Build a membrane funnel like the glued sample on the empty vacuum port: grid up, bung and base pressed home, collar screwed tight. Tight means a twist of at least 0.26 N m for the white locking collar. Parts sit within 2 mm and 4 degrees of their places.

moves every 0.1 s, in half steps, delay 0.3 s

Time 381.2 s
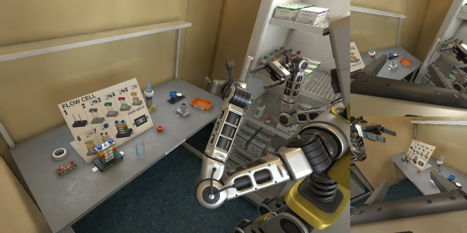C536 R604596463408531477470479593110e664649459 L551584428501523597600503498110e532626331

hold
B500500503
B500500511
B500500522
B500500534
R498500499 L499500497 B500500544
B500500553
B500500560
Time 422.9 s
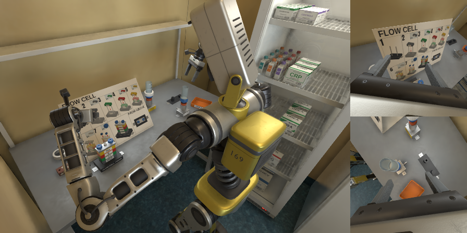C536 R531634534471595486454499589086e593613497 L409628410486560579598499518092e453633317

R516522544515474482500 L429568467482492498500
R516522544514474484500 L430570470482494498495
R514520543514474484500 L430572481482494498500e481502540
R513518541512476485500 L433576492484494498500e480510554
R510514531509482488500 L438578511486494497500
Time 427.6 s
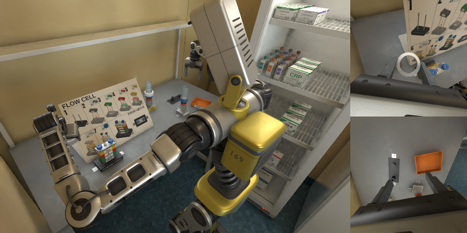C536 R538642554500600500594500467086e581600498 L404642400486581556597501523057e451624315

L570498581503510499500
L570496581503510499500
L570496583502510501500
L570498581502510501500
L570496581503510499500
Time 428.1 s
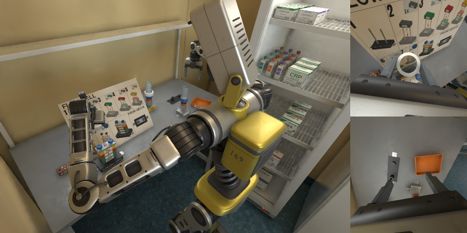C536 R538643554500600500595500468086e581600498 L423641422492581559599500514057e446630329

L570496581503510499500
L570496581502510501500e504520587
L571496579502510501500e511518587
L574496578502510501500
L574494576502510501500
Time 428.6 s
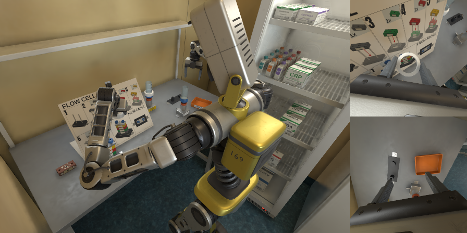C536 R538643554500600500595500468086e581600498 L443640445497580560600500504057e445635351

L575492574500510500500
L576490573500510500500
L579490569500510500500
L581488568500508500500
L581486568500508500500e539488580
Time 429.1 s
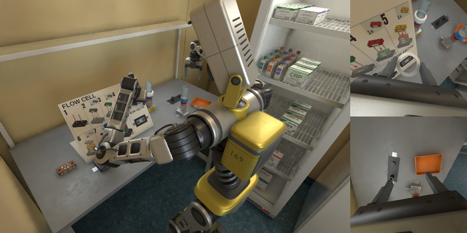C536 R538643554500600500595500468086e581600498 L464638466503580560600500495057e450636375

L582486566498510499500e544484578
L583486565498510499500e545478574
L584484563497510501500
L584486563497510501500
L584486563500508500500
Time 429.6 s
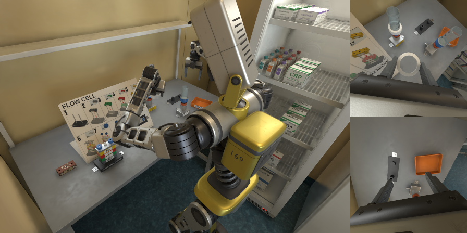C536 R538643554500600500595500468086e581600498 L486635485508581558599500486057e460631397

L584490563500506500500
L583494565500504500500
L581498564500504500500e560458545
L575500557e552450538
R500500500 L558500545e539454527
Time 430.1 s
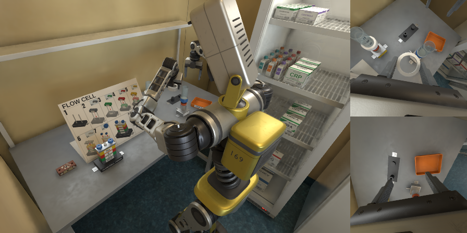C536 R538643554500600500595500468086e581600498 L509632502512582556598501479057e476621414

L540502532e527464519
L521502518e512476509
L509500510e505486504
Le500494500
hold
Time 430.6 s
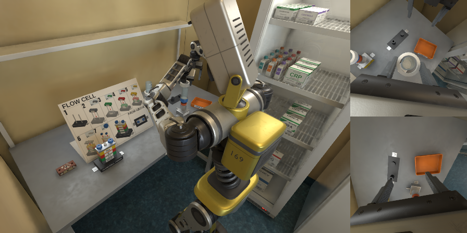C536 R538643554500600500595500468086e581600498 L524632513512582556598501478057e486610421

L500500500
hold
L500502500
L498516499
L498530499
L498534499501500498500
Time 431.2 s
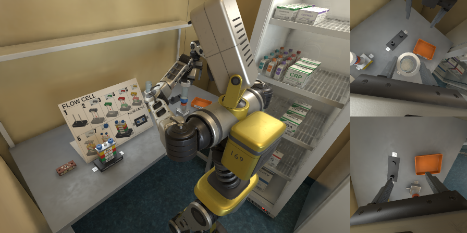C536 R538643554500600500595500468086e581600498 L524632514512582556597500478057e487609422

L501532498
L501532498
L500534500
L498550499
L498564499
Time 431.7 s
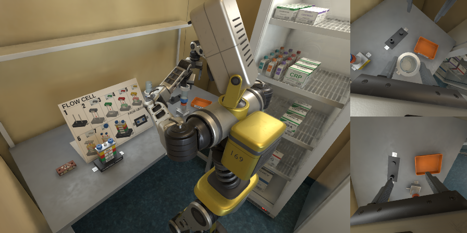C536 R538643554500600500595500468086e581600498 L524640514513581557597500478057e485614420

L498570499
L499542502
L501530498
L499526497
hold
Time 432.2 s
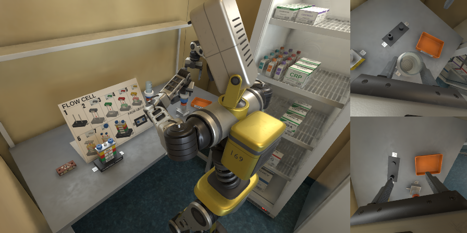C536 R538643554500600500595500468086e581600498 L524653514513582556597500478057e486620419

L498520499
hold
hold
hold
hold
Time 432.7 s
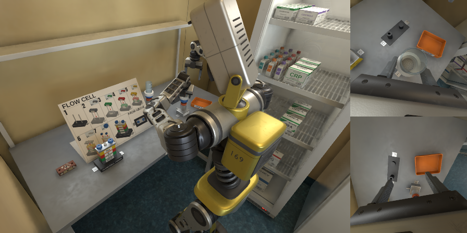C536 R538643554500600500595500468086e581600498 L524656514513582556597500478057e486621418

L500500500500500500521
hold
hold
hold
R495502490 L500498496504502500500
R489504472 L498496489511502498500
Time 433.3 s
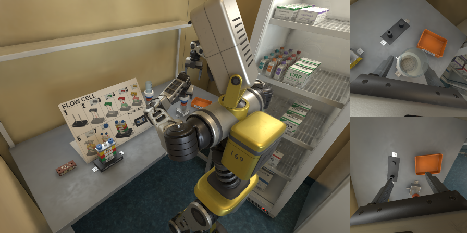C536 R538643554500600500595500468086e581600498 L524657514513582556597500478078e486621418

R484508451e539518504 L495498479519504494505
R479512435e544518503 L492498469529508491500
R478512428e536522500 L493500468533508491500
R474512425 L493504472534508489500
R474512425 L495510479534506489500
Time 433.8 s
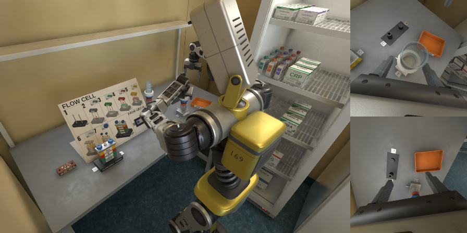C536 R535644546500600500595500468086e588604498 L523656510517575564597500475083e477629411

R474514425 L495516483536506490500
R476512425 L495518490536506488503
R476512427 L492522493535506487500
R477510440 L494522493535504487500
R484508458 L494522493534504489500e524552453
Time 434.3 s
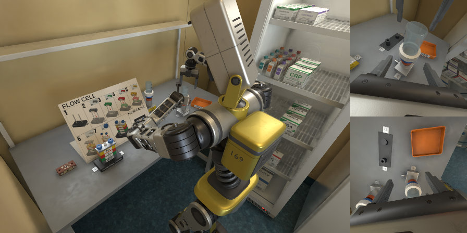C536 R528647525500600500595500468086e593609498 L522658504528548584595500469083e470644395

R491504473 L496518494529504491500e524540464
R497502486 L495514496520502492500e517524476
L496508499513502494500e509514488
R500502500 Le504506495
R500500500
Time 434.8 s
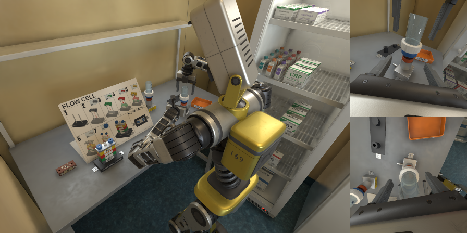C536 R524649513500600500595500468086e592612497 L520664502535518592594500465086e474655384

hold
hold
R500516500500500500494
R500530500
R500532500 L500500500
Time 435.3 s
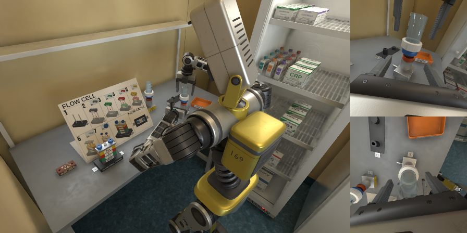C536 R524649512500600500595500468086e592612497 L520664502536514592593500464086e475656383

R499526502
R500516500
R500506500
hold
R500500500500500500466
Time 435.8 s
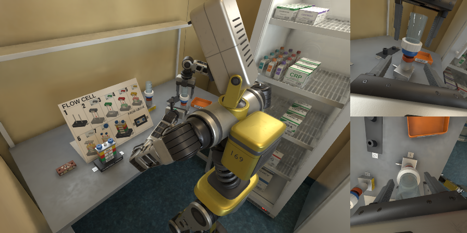C536 R524656513500600500595500468080e593615497 L520664502536514592593500464086e475656383

hold
hold
hold
hold
hold
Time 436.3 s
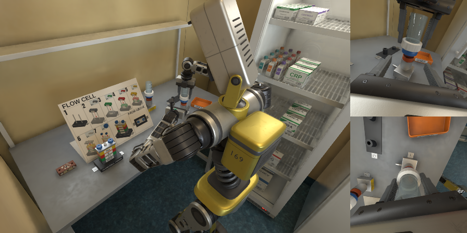C536 R524656513500600500595500468057e593615497 L520664502536514592593500464086e475656383

R500500500500512500500
R500502500500532500500
R500502500500564500500
R500502500500592500500e500502500
R500502500500606500500
R500502500500608500500
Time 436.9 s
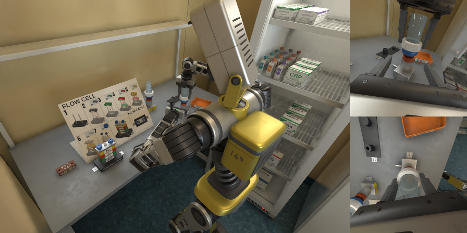C536 R524657513500600500583500444056e593616497 L520664502536514592593500464086e475656383

R500502500500608500500
R500502500500608500500
R500502500500608500500
R500502500500608500500e496504499
R500502500498608499500e501490503
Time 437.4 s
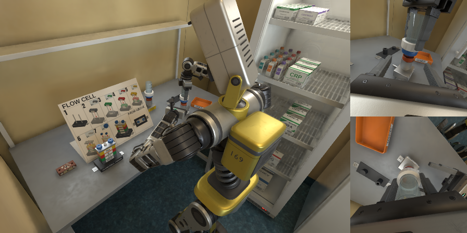C536 R524657512500600500496500400056e592618496 L520664502536514592593500464086e475656383

R500502500498608499500
R500502500500608500500
R500502500500608500500
R500502500499608502500e503490503
R500502500499608502500
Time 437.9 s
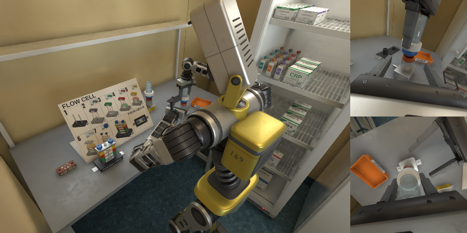C536 R524657512500600500413501452056e592618496 L520664502536514592593500464086e475656383

R500502500499608502500
R500502500500608500500
R500502500500608500500e500500500
R500502500500610500500e505486504
R500502500500610500500
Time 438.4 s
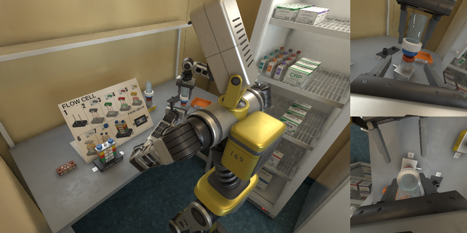C536 R524657512500600500413500550056e592619496 L520664502536514592593500464086e475656383

R500502500500600500513
R500500500500562500500
hold
hold
R500500500502500501500
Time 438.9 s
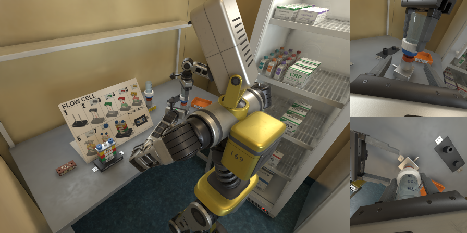C536 R524657512500600500484501599069e592619496 L520664502536514592593500464086e475656383

hold
hold
R500500500500454500500
R500500500498408499500
R500500500498394499500
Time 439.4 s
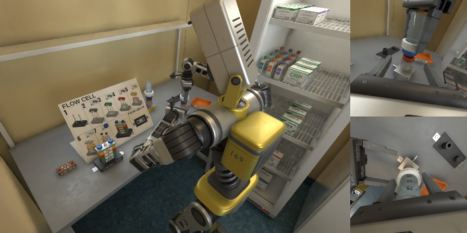C536 R524657512500600500486500599069e592619496 L520664502536514592593500464086e475656383

R499500502500394500500e505486504
R500500500499392502500
R500500500500392500500
R500500500500392500500
R500498500500392500500
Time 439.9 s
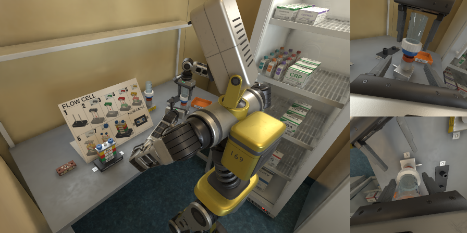C536 R524657513500600500411500545069e593616497 L520664502536514592593500464086e475656383

R500500500500392500500
R500500500500392500500e503486503
R500500500500392500500
R500500500500392500500
R500500500500392500500
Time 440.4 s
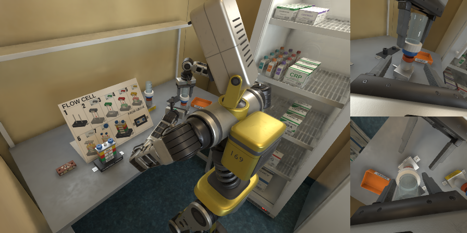C536 R524657512500600500415500447069e593614497 L520664502536514592593500464086e475656383

R500500500500394500500
R500500500500394500500
R500500500500392500500e501488503
R500500500500392500500
R500500500500392500500
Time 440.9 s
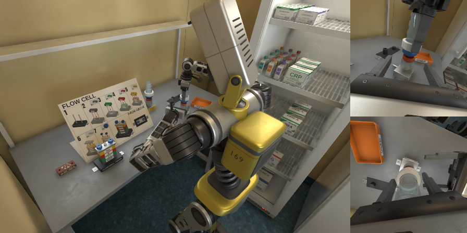C536 R524657512500600500501500400069e594613497 L520664502536514592593500464086e475656383

R500500500500392500500
R500500500500392500500
R500500500500392500500
R500500500500400500500e504488501
R500500500500438500500
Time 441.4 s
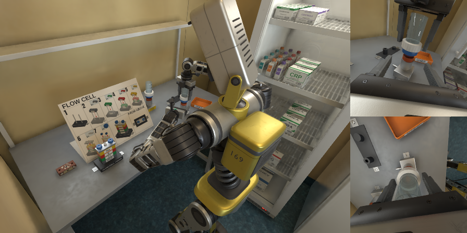C536 R524657512500600500587500450069e594611498 L520664502536514592593500464086e475656383

hold
hold
R500500500500500500477
hold
hold
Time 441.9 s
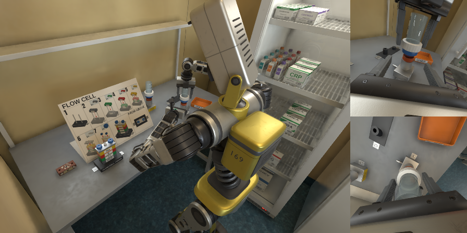C536 R524657512500600500600500496069e594609498 L520664502536514592593500464086e475656383

hold
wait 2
R500500500500546500500
R500500500500592500500
R500500500500606500500
R500500500500608500500
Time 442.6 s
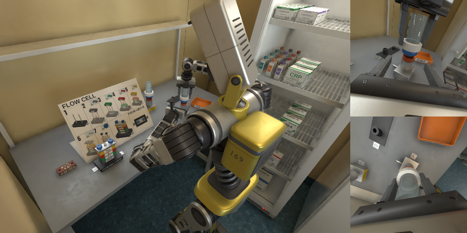C536 R524657512500600500598500482057e594609498 L520664502536514592593500464086e475656383

R500500500500608500500
R500500500500608500500e500502500
R500500500500608500500
R500500500500608500500
R500500500500608500500
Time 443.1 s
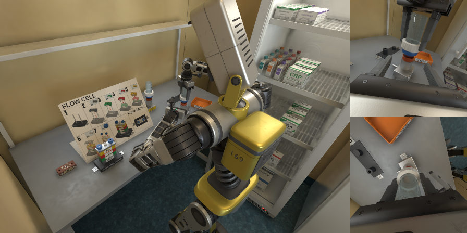C536 R524657512500600500536500407057e594611498 L520665502536514592593500464086e475656383

R500500500500608500500 L502500501
R500500500500608500500 L505500510
R500500500500608500500e500500500 L508500520
R500500500500608500500 L509498522
R500500500500608500500 L509500522
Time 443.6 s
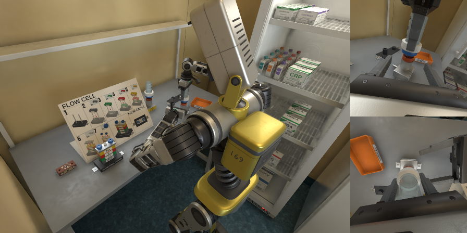C536 R524657513500600500438500421057e593614497 L520665503536514592593500464086e475656384

R500500500500608500500 L509500521
R500500500500608500500 L508500520
R500500500500608500500 L508500520
R500500500500608500500 L508500520e520498516
R500500500500608500500 L508500520e520500514
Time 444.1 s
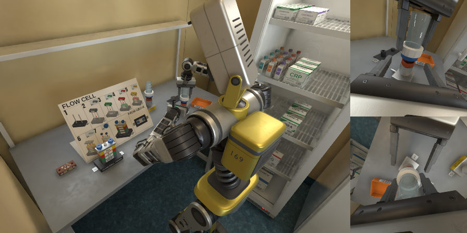C536 R524657513500600500401500512057e593616497 L523664509536514592593500464086e478653390

R500500500500606500500 L508500520e515494516
R498500499501606498500 L508498520e512492519
R498500499500600500500 L506500517e511492517
R500500500500564500500 L505502510e507496509
Le503498503
